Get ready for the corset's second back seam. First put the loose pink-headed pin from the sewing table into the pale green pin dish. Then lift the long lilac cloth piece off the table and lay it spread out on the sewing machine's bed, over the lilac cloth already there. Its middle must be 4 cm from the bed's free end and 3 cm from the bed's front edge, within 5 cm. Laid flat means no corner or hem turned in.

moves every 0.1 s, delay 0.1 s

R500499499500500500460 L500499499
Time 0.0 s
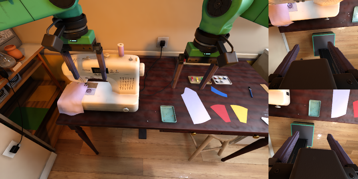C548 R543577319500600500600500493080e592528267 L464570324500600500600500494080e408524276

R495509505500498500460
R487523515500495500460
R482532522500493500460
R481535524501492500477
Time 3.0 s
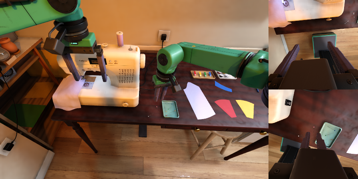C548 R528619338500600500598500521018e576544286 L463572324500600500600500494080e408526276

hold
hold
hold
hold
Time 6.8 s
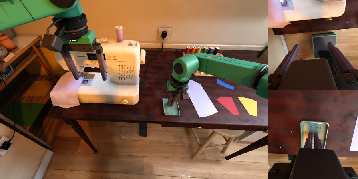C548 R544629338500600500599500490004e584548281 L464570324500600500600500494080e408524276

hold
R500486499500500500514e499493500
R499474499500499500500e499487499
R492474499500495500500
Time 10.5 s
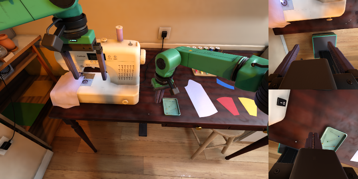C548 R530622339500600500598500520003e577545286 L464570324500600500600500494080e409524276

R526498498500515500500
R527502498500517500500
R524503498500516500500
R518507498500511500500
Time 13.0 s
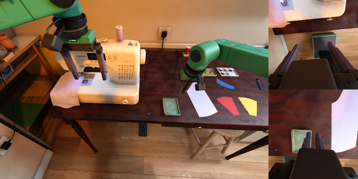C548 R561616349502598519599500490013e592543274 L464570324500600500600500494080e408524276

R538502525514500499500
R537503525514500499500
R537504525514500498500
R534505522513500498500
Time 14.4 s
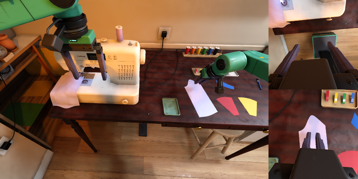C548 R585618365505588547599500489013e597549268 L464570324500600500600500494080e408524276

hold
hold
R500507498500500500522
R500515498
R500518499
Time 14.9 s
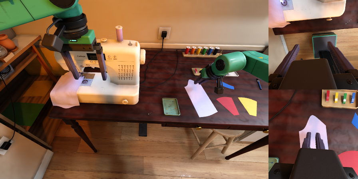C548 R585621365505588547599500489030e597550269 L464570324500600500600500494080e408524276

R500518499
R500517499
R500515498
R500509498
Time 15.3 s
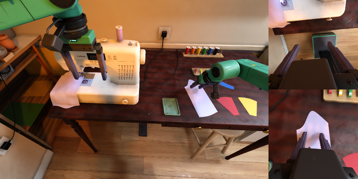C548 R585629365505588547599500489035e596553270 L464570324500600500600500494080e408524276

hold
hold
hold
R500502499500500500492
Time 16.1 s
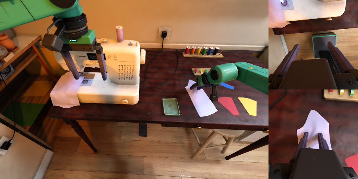C548 R585629365505588547599500489019e597553270 L464570324500600500600500494080e408524277

R500501499499500500492
hold
R500501499500500500495
hold
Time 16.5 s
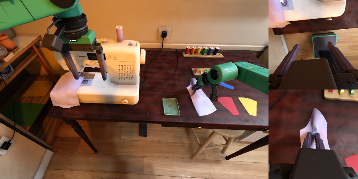C548 R585629365505588547599500489005e597553270 L464570324500600500600500494080e408524276

R500501499500500500497
hold
hold
R499484493500501501500 L505500502501500494494
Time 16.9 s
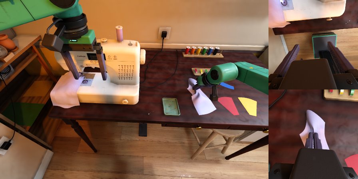C548 R585629365505588547599500489002e597553270 L464570324500600500600500494080e408524276

R498467487500502503497 L511499504502501489500
R497458485500502504500 L513499504503501487500
R495458483500502505500e510487483 L514499503503501486500
R491458482500503506500e509486482 L517498504503501486500
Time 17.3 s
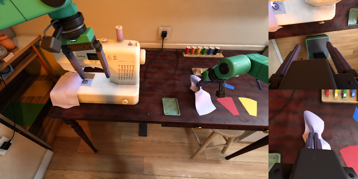C548 R584614360501588548599506487002e601548262 L469570326518598503598482492074e405527275

R485459480500504508500 L520498504503501486500
R478460477500505509500 L523499503503500486500
R473461474500505510500 L526498502503500487500
R470462473500505511500 L529498501503501487500
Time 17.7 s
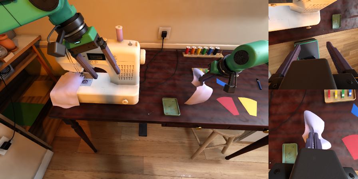C548 R575597350494587549596518480002e605545253 L479570328537593506593463490074e403530275

R469463473501505512500 L533498501503501486500
R467466472501506512500 L535498500503501486500e502502503
R465469471500506512500 L536497500503501486500
R462474470500506512500 L536497500503501486500
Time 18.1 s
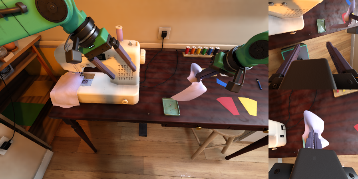C548 R561583339484584552590535472002e607544247 L494569329555583509583446487074e404531277

R459480469501506513500 L536497500503501486500
R457485468501506514500 L536497500503500486500
R455488468501506515500 L536497500504500486500
R455490469501507515500 L536496500504501486500e506503508
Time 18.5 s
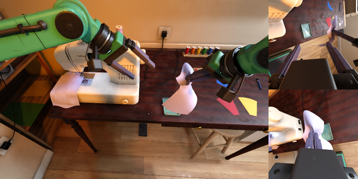C548 R542576326473578556578552465002e608545243 L510568329571570511571431484074e407534280

R458491471501506513500 L533497499503501487500e507502508
R474494481500503508500 L520498499502501491500
R490498492
hold
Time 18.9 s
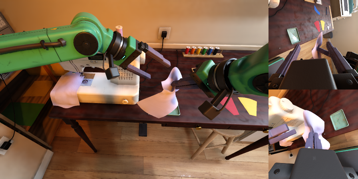C548 R531574319467574558569561461002e608544243 L519567329579560512561423481074e409535283

R499499499500500501500 L500499499
hold
hold
hold
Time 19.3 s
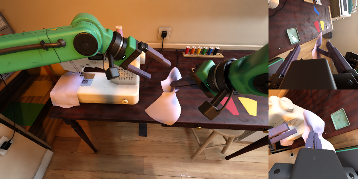C548 R531574319466574558568562461002e608544243 L520567329579560512561423481074e408535283

hold
hold
hold
hold
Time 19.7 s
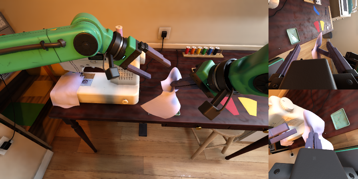C548 R531574319466574558568562461002e608544243 L520567329579560512561423481074e408535283

hold
hold
hold
hold
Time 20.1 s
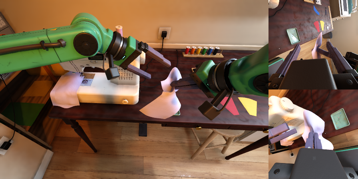C548 R531574319466574558568562461002e608544243 L520567329579560512561423481074e408535283

hold
hold
hold
hold
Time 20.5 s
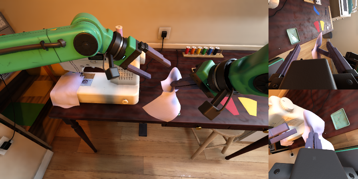C548 R531574319466574558568562461002e608544243 L520567329579560512561423481074e408535283

hold
hold
hold
hold
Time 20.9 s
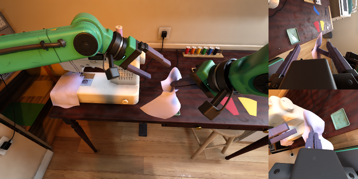C548 R531574319466574558568562461002e608544243 L520567329579560512561423481074e408535283

hold
hold
hold
hold
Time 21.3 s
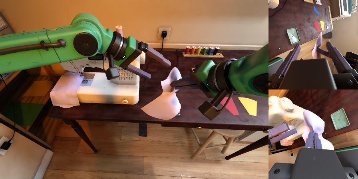C548 R531574319466574558568562461002e608544243 L520567329579560512561423481074e408535283

hold
L507497495504495499500
L515497492507491498500
L519502493
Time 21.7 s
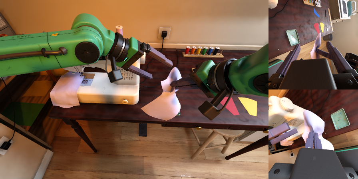C548 R531574319466574558569562461002e608544243 L523567327579558520561423482074e409531281

L521509498
L521514504
R500500500 L518514506e517496511
L510508502e511497506
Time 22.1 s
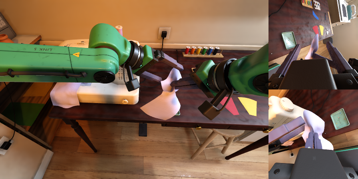C548 R531574319466574558568562461002e608544243 L532572328579558521561423482074e416530286

L503501499e503500502
hold
hold
L499500500
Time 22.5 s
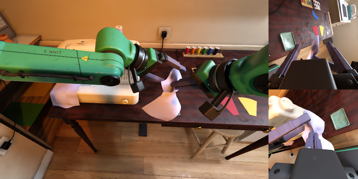C548 R531574319466574558569562461002e608545243 L533572328579557522561423481074e417529287

hold
hold
L499499498500500500460
L499499499500500500460
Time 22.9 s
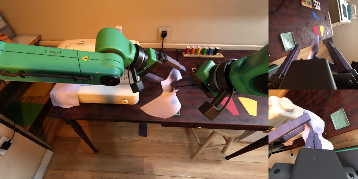C548 R531574319466574558568562461002e608544243 L532572329579558522561423482074e417530286

L500499499500500500460
L500500499500500500460
L499500499501500500464
L499499499
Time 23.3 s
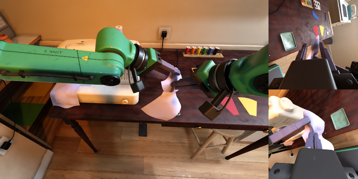C548 R531574319466574558568562461002e608544243 L532573329579558522561423481016e417530287

hold
hold
hold
hold
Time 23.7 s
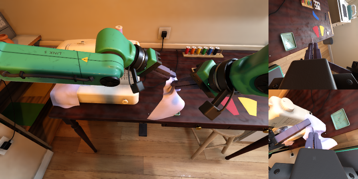C548 R531574319466574559568562461002e608545243 L532573329579558522561423481002e417530287

hold
hold
L499498499
hold
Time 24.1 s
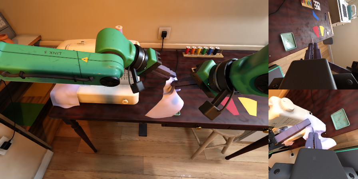C548 R531574319466574559568562461002e608545243 L532572329579557522561423481002e417530287

L499498499
hold
hold
hold
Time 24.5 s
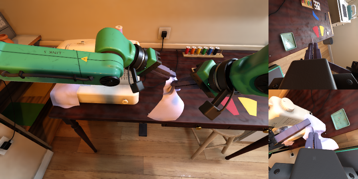C548 R531573319466574559568562461002e608545243 L532572329579557522561423481002e417530286

hold
R499501499500500499528
hold
hold
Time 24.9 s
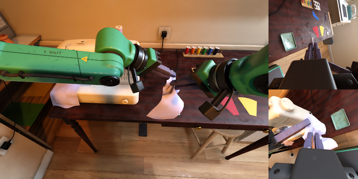C548 R531574319467574559569562462030e608544243 L532572329579557522561423481002e417530286

hold
R500499499
hold
hold
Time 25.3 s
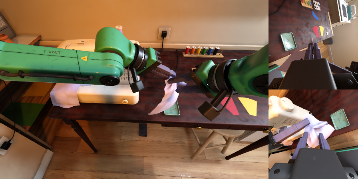C548 R531574319467574559569561461030e608544243 L532572329579557522561423481002e417530286

hold
R505488490 L476501502499496500500
R513478482 L452502504498493500500
R523479481500500500500 L443502504499493500500
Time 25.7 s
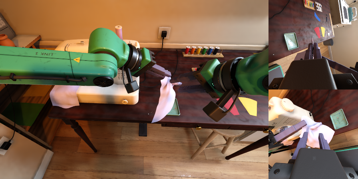C548 R534569315467574559569562461030e609546239 L522573330578557526562423485002e408532281

R532485486 L443503504499493501500e466513469
R541493492 L444504506498493502500e470513467
R542498496 L445505506498493502500
R527500498 L444506506498493501500
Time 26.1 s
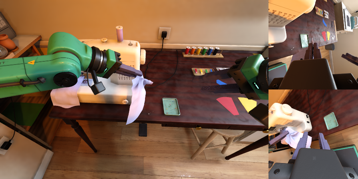C548 R551565311466573559568562462030e609555226 L495575334574559533564423494002e394539268

L443506505498493501500
L442506505498494501500
L443507505498495501500
L444507505499495501500
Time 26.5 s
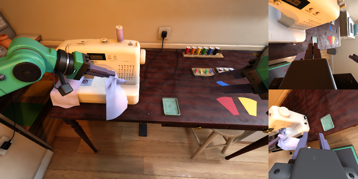C548 R552565311466574559569562462030e610556225 L474577336571560538564423501002e388549254

L444508504499495501500
L444509504499496501500
L444509504499496501500
L444511506498495501500
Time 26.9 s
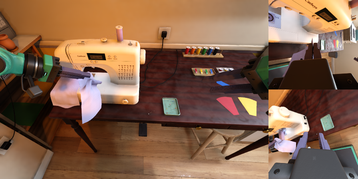C548 R552566311466574559569562461030e610556225 L450581338568560542564424505002e386555243

L448514509499495501500
L461519513499496501500
L475524516499497501500
L487526520500497501500
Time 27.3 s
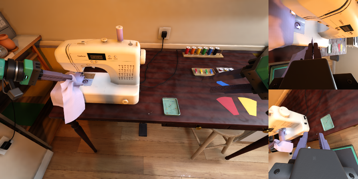C548 R552565311467574559569562461030e610556225 L433589344565561544564424510002e386555244

L493527521
L491525517500498501500
L486521513
L481515510
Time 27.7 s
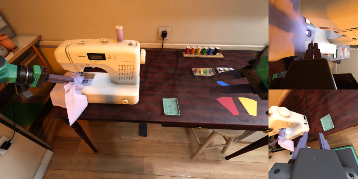C548 R552566311467574559569562461030e610556225 L429600352564562545565425512002e387553251

L478511509501499500500e504495512
Re500502503 L476507509e504494512
L475504510e505495514
L477502512500499501500e506495517
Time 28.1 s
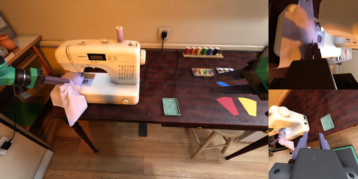C548 R552566311467574559569562461030e610557226 L419604357564561547564424512002e389551257

L480502515501498501500
L486501520
L492500524
L496499527501499501500e515505529
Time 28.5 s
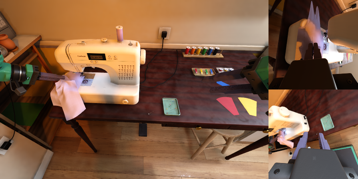C548 R552566311467574559569562461030e610557226 L412605365563561548564424512002e393549268

L498500527501498501500
L498500527501498500500
L498499525502498500500
L499500515
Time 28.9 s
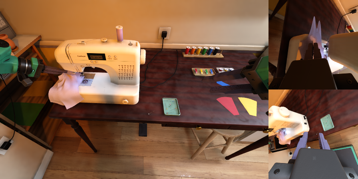C548 R552566311467574559569562461030e610557225 L412605377562561549564424512002e403552281

hold
hold
hold
hold
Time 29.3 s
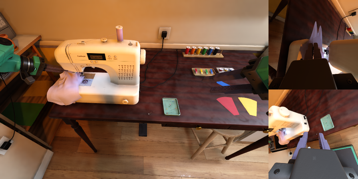C548 R552565311467574559569562461030e610557226 L411605379562560550564424512002e404553282

hold
R502500500 L501500499
R502499500 L502500499
hold
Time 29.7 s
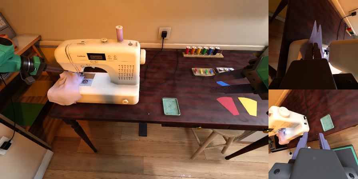C548 R553566311466574559569562461030e610557225 L412605379562560550564424512002e404553282

hold
hold
hold
hold
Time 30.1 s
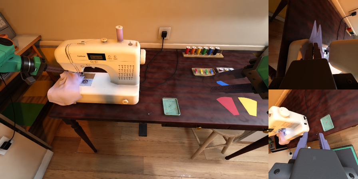C548 R553565311467574559569562461030e610557225 L412605379562561550564424512002e404553282

hold
hold
hold
L500499499500500500514
hold
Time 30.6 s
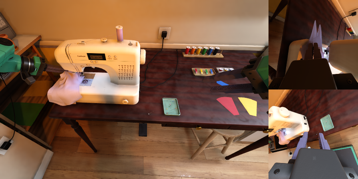C548 R553565311467574559569562461030e610556225 L412605379562561550564424512002e404553282

hold
hold
hold
hold
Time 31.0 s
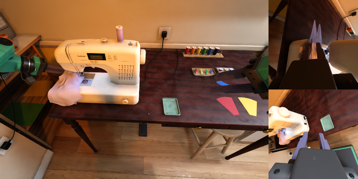C548 R553565311467574559569562461030e610557225 L412606379562561550564424512016e404553282

L500498498
L494493493e493501492
L488486488e488500487
L485483485
L485482484
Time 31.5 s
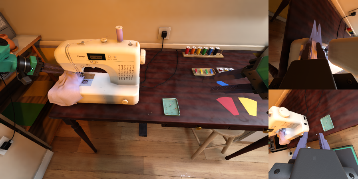C548 R553565311466574558569562461030e610557225 L408602376561561551564424512016e400552277

L487479482
L490474479
L495466473
L499463470
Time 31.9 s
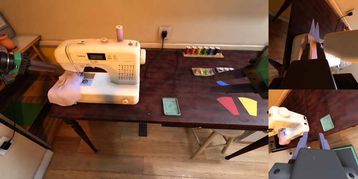C548 R553565311466574558569562461030e610556225 L402592368561561551565425512016e393549266

L501475479
hold
hold
hold
